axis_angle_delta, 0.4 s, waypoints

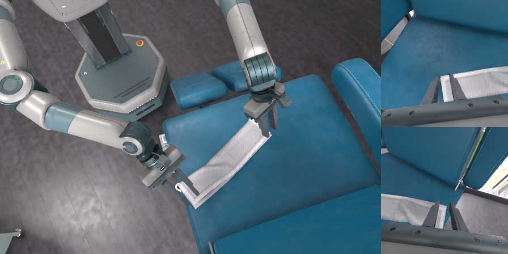R 962 -43 734, 72 14 -68, 19 -98 0, 32. L 926 302 724, 43 8 -90, 17 -98 0, 30. Camera 1026 -30 1472, -32 14 -93, 54 84 -6

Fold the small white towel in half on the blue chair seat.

right position: 2.5 1.8 -2.0; rotation: 0.20 -0.87 -0.45 2.2
left position: 0.0 2.8 -1.9; rotation: -0.07 1.00 0.00 1.2
